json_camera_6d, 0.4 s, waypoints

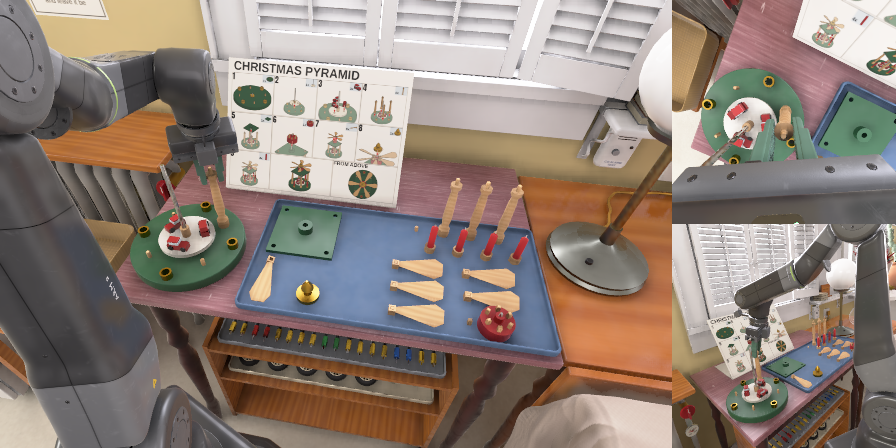R -241 -94 779, -10 56 83, 94 -23 27, 21. Base. Camera 643, 1 -71 -70
{"arm": {"position": [-0.241, -0.094, 0.779], "rotation": [-0.339, -0.799, 0.496, 0.935, -0.231, 0.268], "gripper": 0.021}, "base": [0.000, 0.000, 0.000]}

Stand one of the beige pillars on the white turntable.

{"arm": {"position": [-0.241, -0.094, 0.780], "rotation": [-0.339, -0.799, 0.497, 0.936, -0.231, 0.267], "gripper": 0.031}, "base": [0.000, 0.000, 0.000]}
